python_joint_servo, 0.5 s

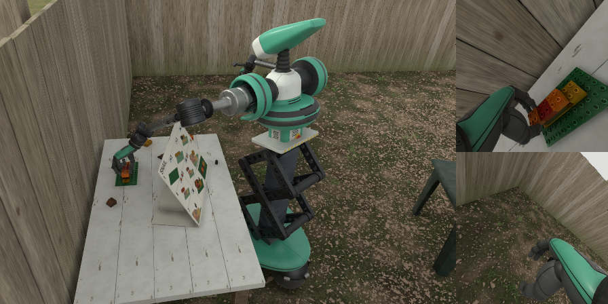R joints 68 50 -59 78 39 -71 58, 650 -368 130, 1 0 -100, 86 -51 1, 53, tips 15 13 124, 23 80 126, 6 81 125, -10 40 66, -21 39 60. L joints 44 99 -70 96 47 -54 78, 343 665 56, -23 14 -96, -54 -84 1, 26, tips 15 -25 124, 23 -65 126, 7 -65 125, -10 -43 56, -22 -42 51. Torso joints 231. Base. Camera -843 1176 1001, 60 -58 -55, -67 -74 5
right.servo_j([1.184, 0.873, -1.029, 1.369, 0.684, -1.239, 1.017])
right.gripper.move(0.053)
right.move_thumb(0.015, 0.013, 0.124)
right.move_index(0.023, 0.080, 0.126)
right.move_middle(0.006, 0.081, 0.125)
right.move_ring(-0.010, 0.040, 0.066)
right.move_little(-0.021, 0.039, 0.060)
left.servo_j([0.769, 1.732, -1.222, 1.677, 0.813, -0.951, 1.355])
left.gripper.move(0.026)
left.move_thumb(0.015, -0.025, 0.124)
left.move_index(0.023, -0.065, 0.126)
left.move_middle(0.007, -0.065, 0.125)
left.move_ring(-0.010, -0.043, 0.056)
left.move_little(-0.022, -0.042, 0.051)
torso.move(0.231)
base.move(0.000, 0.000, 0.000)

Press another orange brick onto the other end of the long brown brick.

right.servo_j([1.186, 0.869, -1.030, 1.367, 0.682, -1.241, 1.017])
right.move_index(0.023, 0.080, 0.125)
right.move_ring(-0.010, 0.041, 0.065)
left.servo_j([0.761, 1.664, -1.211, 1.636, 0.767, -1.026, 1.339])
left.gripper.move(0.011)
left.move_thumb(0.017, -0.056, 0.113)
left.move_index(0.022, -0.049, 0.120)
left.move_middle(0.006, -0.051, 0.119)
left.move_little(-0.022, -0.041, 0.051)
